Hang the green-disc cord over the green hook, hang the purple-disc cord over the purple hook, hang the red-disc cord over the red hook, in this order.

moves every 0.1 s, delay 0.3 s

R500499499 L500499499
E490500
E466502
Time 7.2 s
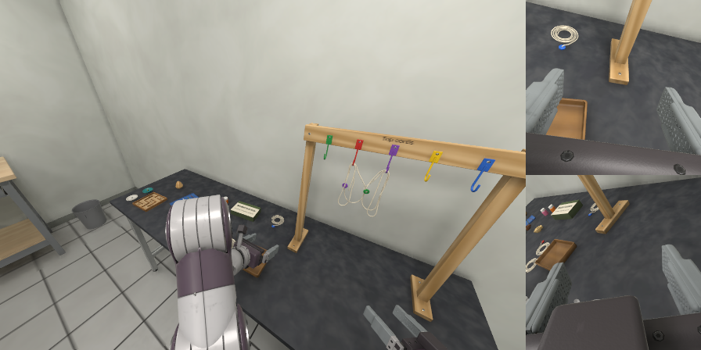C529 R582636312477525594594530515094e582555245 L504637370556540573581494441094e478550302 E538529

E433504
R500500500 E400505
E377506
E369507
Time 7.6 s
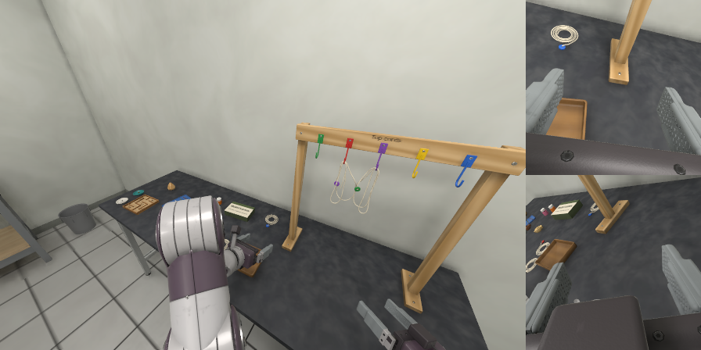C529 R572635321466525591592530526094e580555254 L489637369547540578587494451094e470550299 E532529

E379506
E405505
E441503
hold
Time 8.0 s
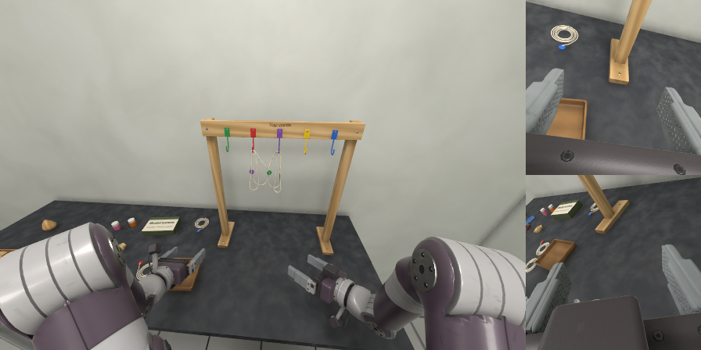C531 R510635344422525558563530572094e553555292 L414636339497540591600494506094e437549270 E499531

hold
hold
hold
hold
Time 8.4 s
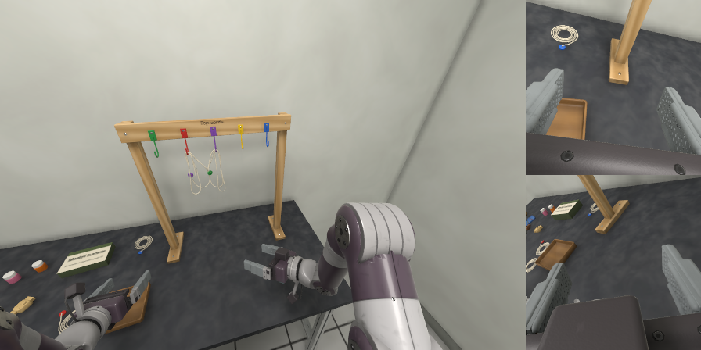C531 R493635344415525546552530580094e543555299 L399636325484540590598494520094e431549260 E490531

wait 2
R501494499e500495500 L500494500e499495500
R501486499e500486500 L500486500e499487500
R500478500e500479499 L500478499e501479500
R500474500e500476497 L501474499e503476498
R500473499e500475497 L501474499e503476498
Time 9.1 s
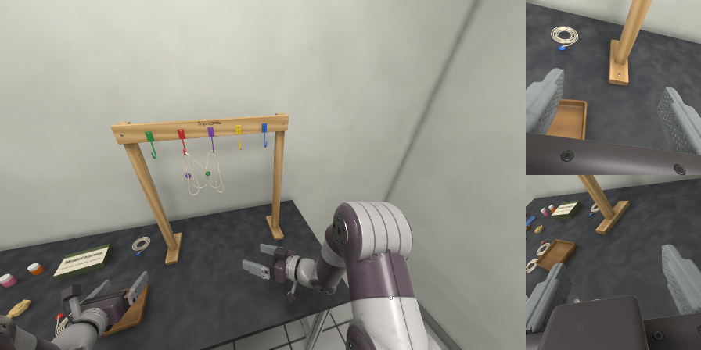C531 R493635344415525546551530580094e543554299 L399636325483540590598494521094e431549260 E490531

R501477499e500477500 L501477500e500478500
R501484500e500483506 L500484500e495482503
L500492500e495491502
hold
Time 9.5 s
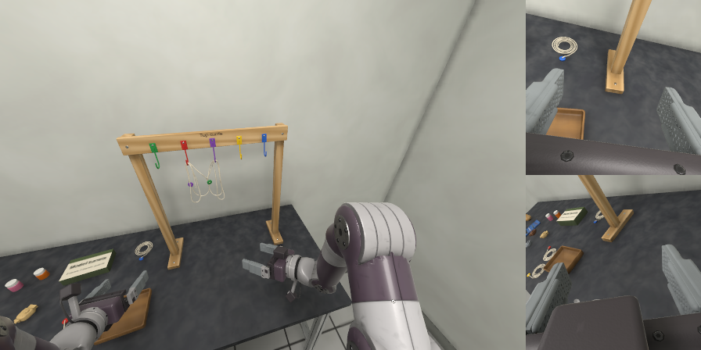C531 R493634344415525546552530580094e543555298 L399635325483540590598494521094e432550260 E490531

hold
hold
hold
R500499499 B500501501
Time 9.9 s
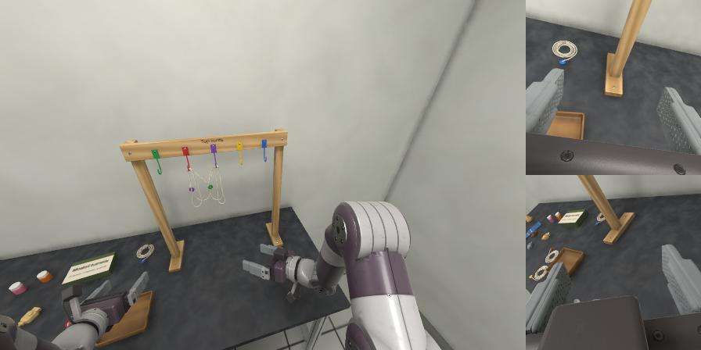C531 R493635344415525546552530580094e543555300 L399636325483540590598494521094e431549260 E490531

B499508508
B497520521
B495533535
B494545548
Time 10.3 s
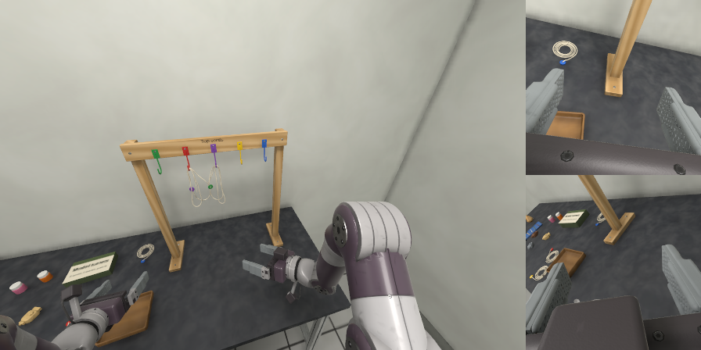C531 R492635344414525546551530580094e543555299 L398636325483540590598495521094e430549260 E490531

B492554557
B490561564
B489563567
B489563567
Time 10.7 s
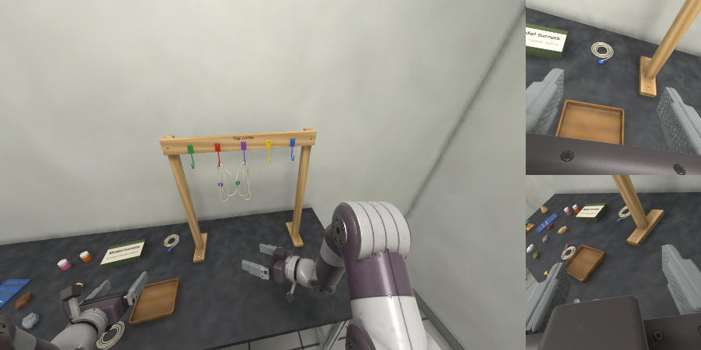C531 R493635344414525545551530580094e547554299 L398636325483540590598494521094e434549262 E490531

B490559563
B492553556
B494543546
B496531533
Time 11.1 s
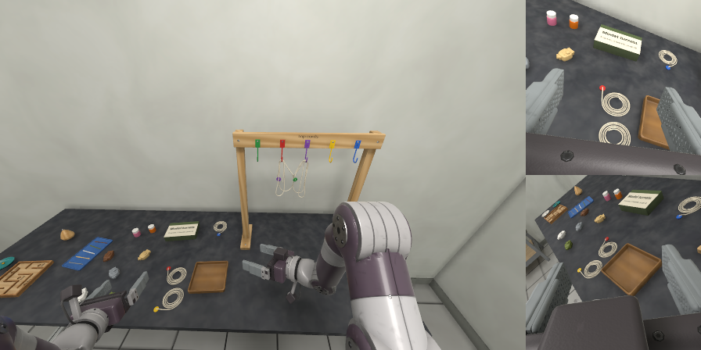C531 R493635344415525546552529580094e548555299 L399636325483540590598494521094e435549262 E490531

B498518519
hold
hold
hold
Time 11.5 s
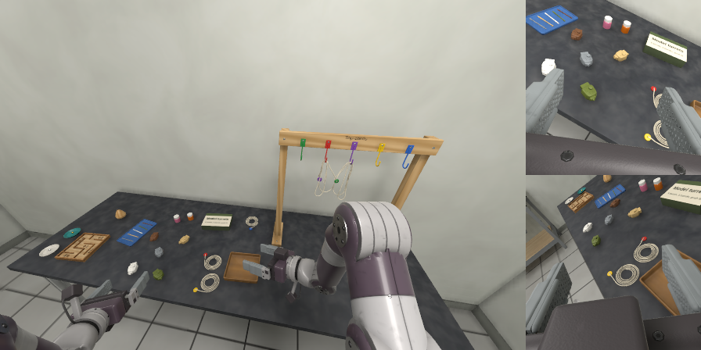C531 R494635345415525546552529580094e545555300 L400636325484540590598494521094e433549260 E490531

hold
hold
hold
hold
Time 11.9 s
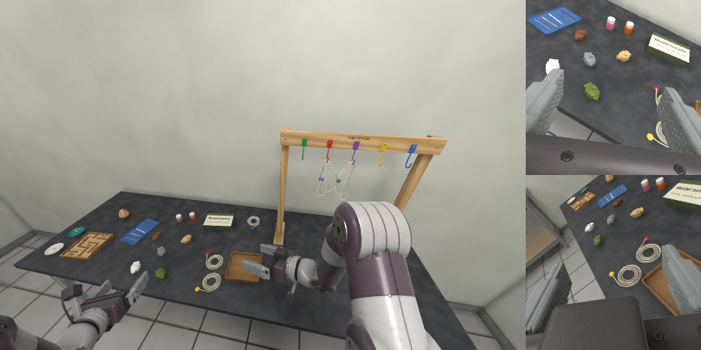C531 R493635344415525546551530580094e543555299 L398636325483540590598494521094e430549260 E490531

hold
R503498503501501500500
R515493517503507499500
R540481543507519496500
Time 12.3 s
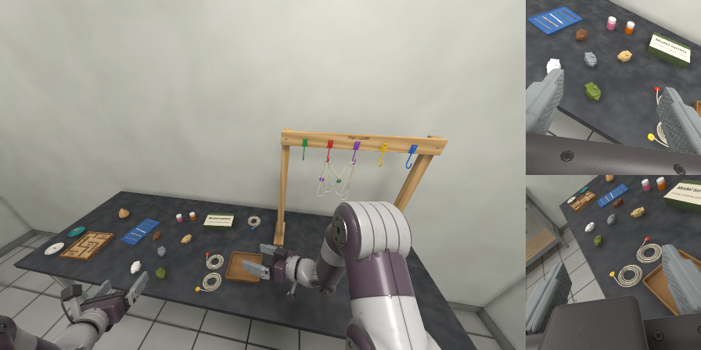C531 R493635344415525546551530580094e543555300 L399636325483540590598494521094e431549260 E490531

R575465566512532494500e515482480 Le501500500
R611447574516543492500e516478472 Le502500500
R639433563517550492500
R651425538516553493500
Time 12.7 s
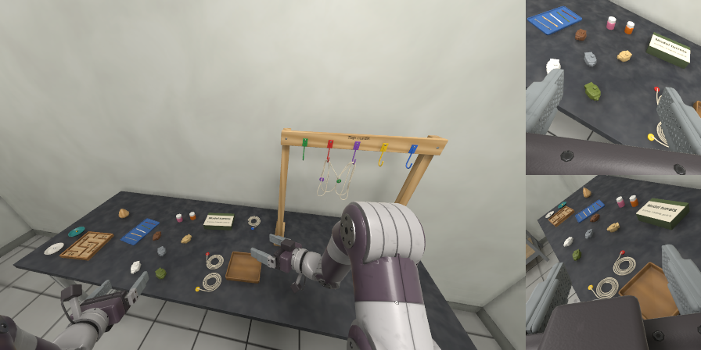C531 R509627361430523567571519568094e547551295 L399636325483540590598494521094e431550260 E490531

R643426509514550494500
R617435490512541496500
R577455484508528498500
R538477489504515499500
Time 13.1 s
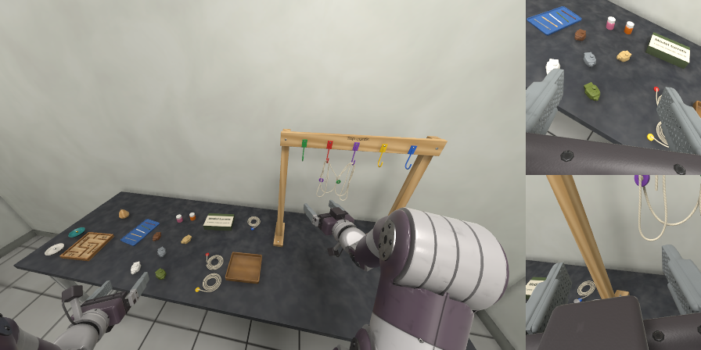C531 R573596377499506600600501501094e550544279 L399637325483540590598494521094e431550260 E490531

R513492496502507500500
hold
hold
R501501501
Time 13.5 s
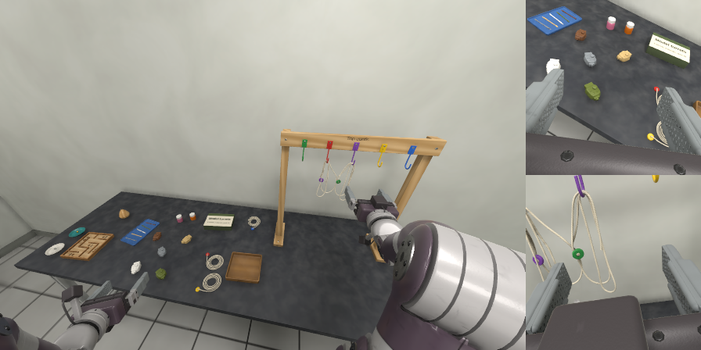C531 R588587373517500599599500483094e548543274 L399637325483540590598494521094e431550260 E490531

R502507507
R503515516500500500497
R504523525e520508533
R505527530e522511539
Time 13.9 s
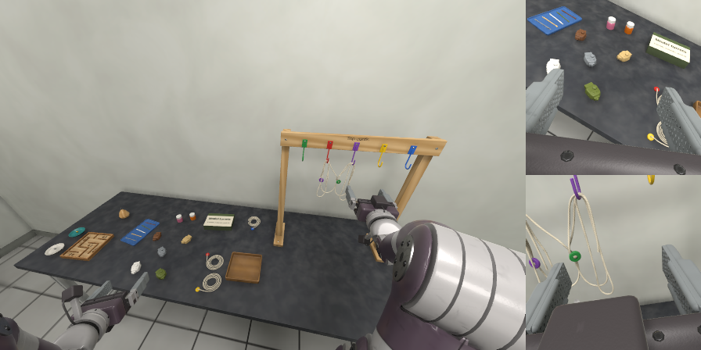C531 R589589376518500598598500482094e549543275 L399637325483540590598494521094e431550260 E490531

R505524531e519513537
R505517530e514514530
R505508527e510511523
R503501523e506508517
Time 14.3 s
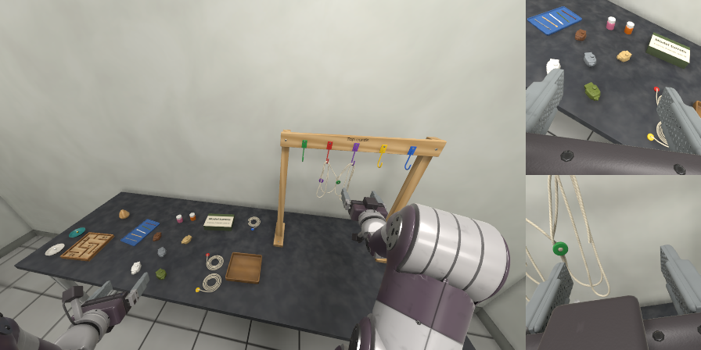C531 R590599386518500598598500482091e557548290 L399638325483540590598494521094e431551260 E490531

R496498518e501504511
R488497513e496501506
R481495508500499499500e492499501
R478494504e490497498
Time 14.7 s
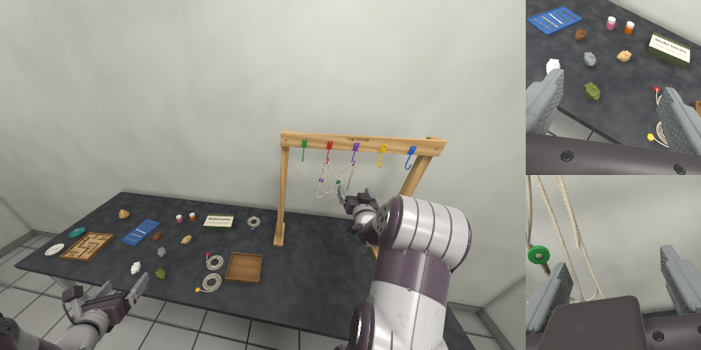C531 R591601397518500598598500482091e559551298 L399637325483540590598494521094e431551260 E490531

R480492501500500500500e490496495
R482489500e490494493
R486488494e491493488
R490489487e493492484
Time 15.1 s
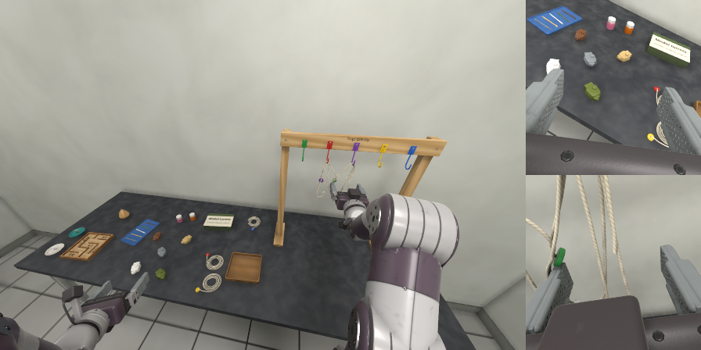C531 R582599400518500598598500482091e555550297 L399637325483540590598494521094e431551260 E490531

R494492479e494493481
R497495474500500500484e495493480
R502492473e496493477
R506486474500500500472e495492474
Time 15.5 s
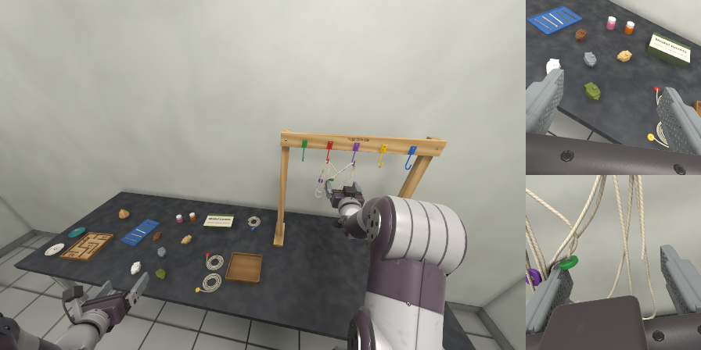C531 R578595395518500598598500482091e552547291 L399637325483540590598494521094e431551260 E490531

R509481475e494492471
R511477476500500500489
R510480481
R508486487
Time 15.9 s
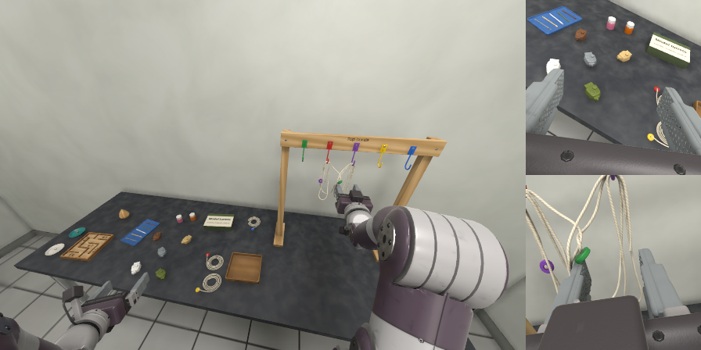C531 R581589383518500598598500482040e549544280 L399637325483540590598494521094e431551260 E490531

R505493494
hold
R500499500
hold
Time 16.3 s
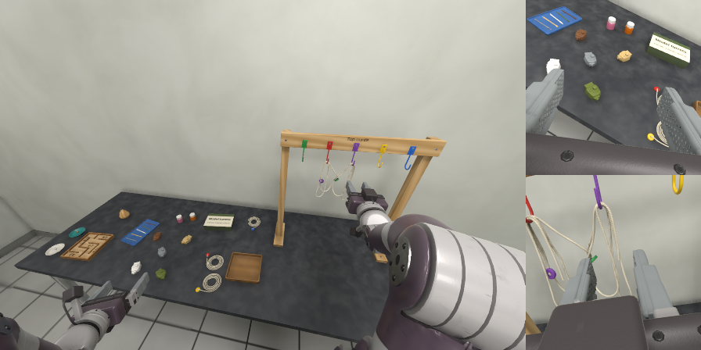C531 R583584378518500598598500482040e547542273 L399637325483540590598494521094e431551260 E490531

hold
hold
hold
hold
